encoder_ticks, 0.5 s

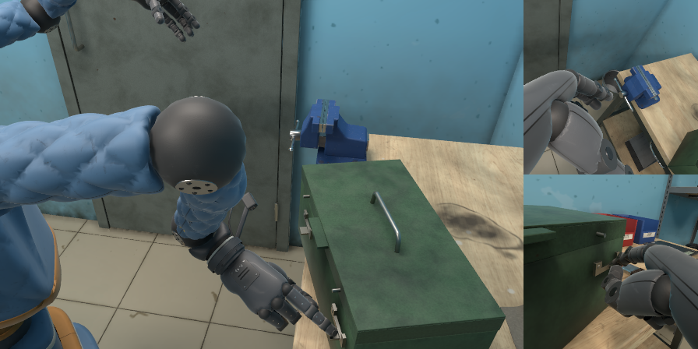R joints -63 137 19 124 -135 98 20, 433 -471 73, 51 -38 -77, -19 -92 33, 0, tips 36 78 94, 30 118 117, 6 40 65, -13 38 60. L joints 88 38 -51 113 -109 90 -59, 523 93 370, 13 -78 -61, -81 -44 39, 96, tips 17 13 122, 29 -106 124, 6 -107 125, -18 -107 121. Torso joints 392. Camera 124 -799 650, 47 67 -57, 82 -57 0
1334,3610,2269,3458,508,3158,2278,0,36,78,94,30,118,117,6,40,65,-13,38,60,3048,2486,1471,3335,809,3073,1379,96,17,13,122,29,-106,124,6,-107,125,-18,-107,121,392

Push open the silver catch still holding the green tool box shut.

1353,3601,2266,3471,515,3153,2272,0,36,78,95,29,110,121,6,40,65,-13,38,60,3049,2485,1471,3334,809,3073,1379,96,17,13,122,29,-106,124,6,-107,125,-18,-107,121,392
